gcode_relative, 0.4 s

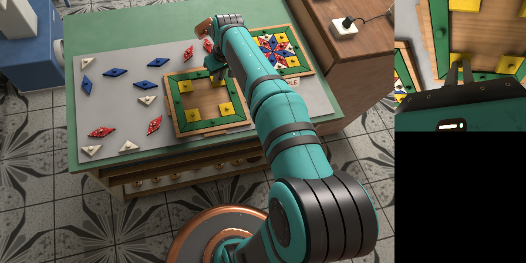R 673 -45 41, 0 0 -100, -30 95 0, 12. Base. Camera 147 191 815, 39 -14 -91, -22 -97 5

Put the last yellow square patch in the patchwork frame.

G91 G1 X-0.2 Y0.0 Z-0.5 A0.0 B0.0 C0.0 S24.3
